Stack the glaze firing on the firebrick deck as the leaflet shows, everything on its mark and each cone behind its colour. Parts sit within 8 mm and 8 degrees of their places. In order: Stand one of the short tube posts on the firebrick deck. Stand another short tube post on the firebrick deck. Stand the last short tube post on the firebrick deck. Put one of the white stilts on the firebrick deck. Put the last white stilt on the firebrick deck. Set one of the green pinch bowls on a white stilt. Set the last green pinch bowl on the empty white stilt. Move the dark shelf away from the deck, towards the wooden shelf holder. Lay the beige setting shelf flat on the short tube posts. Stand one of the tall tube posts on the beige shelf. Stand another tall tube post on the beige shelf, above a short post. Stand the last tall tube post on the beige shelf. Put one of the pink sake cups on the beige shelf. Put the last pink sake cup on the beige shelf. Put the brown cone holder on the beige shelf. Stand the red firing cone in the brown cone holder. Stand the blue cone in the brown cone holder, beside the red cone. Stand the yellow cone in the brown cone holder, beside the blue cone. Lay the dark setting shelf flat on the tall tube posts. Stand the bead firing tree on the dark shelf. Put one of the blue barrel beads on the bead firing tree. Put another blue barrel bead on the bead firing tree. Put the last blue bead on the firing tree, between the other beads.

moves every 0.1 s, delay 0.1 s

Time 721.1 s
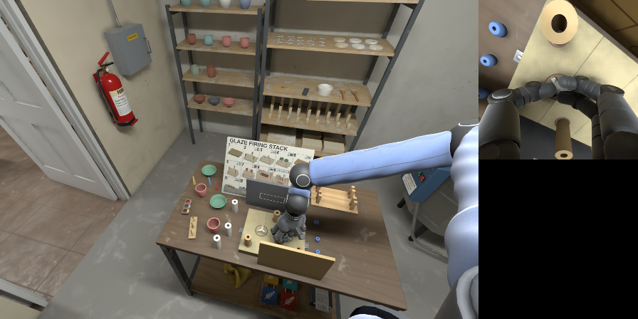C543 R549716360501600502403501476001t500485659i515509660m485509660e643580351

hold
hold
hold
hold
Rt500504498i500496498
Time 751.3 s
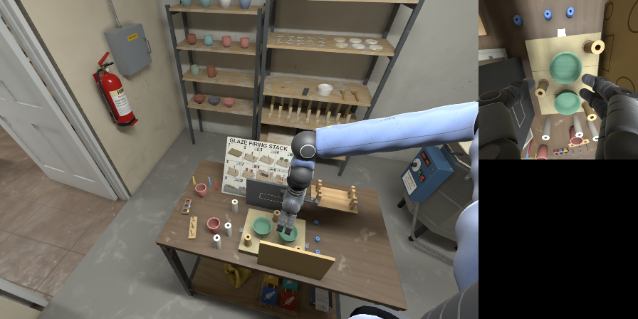C543 R546686367499600500461500408086t500445676i515553678m485553678e644561353

R486464530499496499500
R486465533500496499500
R488470537500496499500
R489476540500496500500
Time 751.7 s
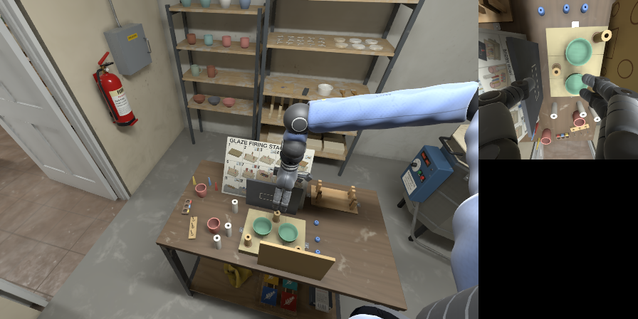C543 R540670381500600500467500406086t500445676i515553678m485553678e639553358

R490483539500496500500e483476512
R492490534500496499500e478467514
R495499523e484475510
R497507512501499500500e491492505
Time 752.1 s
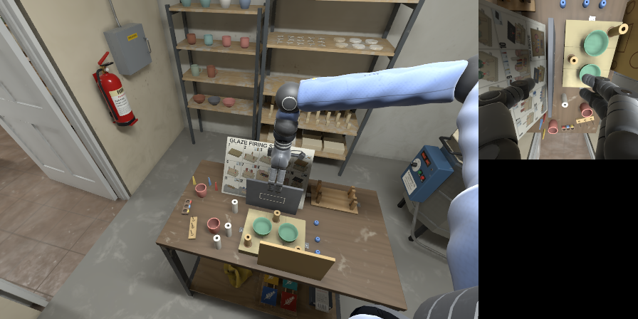C543 R536663397500600499473499404086t500445676i515553678m485553678e630543363

R499506505
hold
R499499498
hold
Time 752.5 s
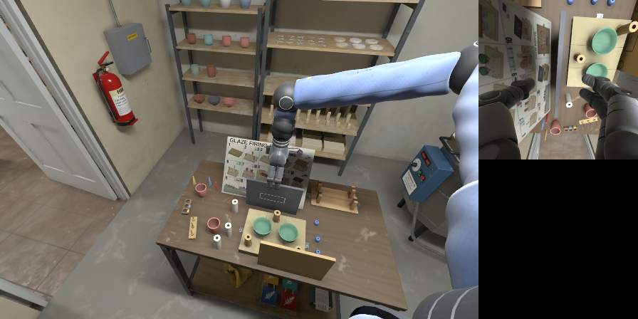C543 R536665401500600499474499403086t500445676i515553678m485553678e628540365

hold
hold
Rt500509500i500491500m500492500
Rt500512500i500488500m500488500
